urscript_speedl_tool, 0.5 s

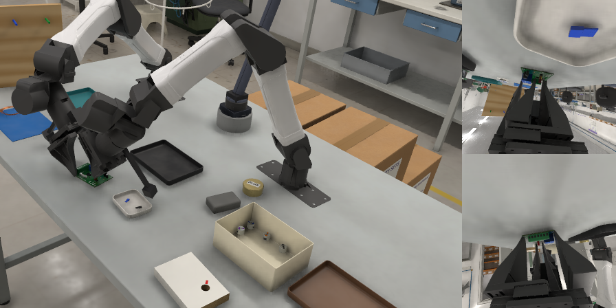R -272 650 960, 58 71 -40, 57 0 82, 54. L -227 638 920, -58 69 43, -59 1 -81, 13. Camera 663, 6 52 86, 99 -11 0

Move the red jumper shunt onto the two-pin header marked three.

speedl(in_tool([0.000, 0.000, 0.000, 0.00, 0.00, 0.00]), a=5) # right
rq_move(106) # right
speedl(in_tool([-0.001, 0.004, 0.003, -0.01, -0.01, 0.00]), a=5) # left
rq_move(212) # left
